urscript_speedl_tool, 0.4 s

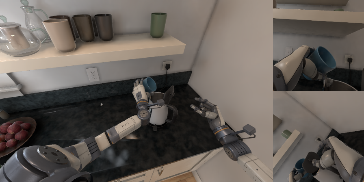R 288 398 366, -76 -8 64, 65 -3 76, 26, tips 15 18 124, 15 75 125, 6 44 74, -10 40 66, -22 39 59. L 59 431 527, 36 40 84, 54 65 -54, 83, tips 14 0 125, 20 -100 126, 4 -96 125, -13 -97 122, -27 -95 107. Camera 707, 0 66 75, 100 0 0

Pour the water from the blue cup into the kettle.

speedl(in_tool([0.000, 0.000, 0.000, 0.00, 0.00, 0.00]), a=5) # right
rq_move(185) # right
set_thumb([0.000, 0.000, 0.000]) # right
set_index([0.000, 0.000, 0.000]) # right
set_middle([0.000, 0.000, 0.000]) # right
set_ring([0.000, 0.000, 0.000]) # right
set_little([0.000, 0.000, 0.000]) # right
speedl(in_tool([0.007, 0.003, -0.001, 0.10, -0.16, 0.43]), a=5) # left
rq_move(75) # left
set_thumb([0.000, 0.000, 0.000]) # left
set_index([0.000, 0.000, 0.000]) # left
set_middle([0.000, 0.000, 0.000]) # left
set_ring([0.000, 0.000, 0.000]) # left
set_little([0.000, 0.000, 0.000]) # left
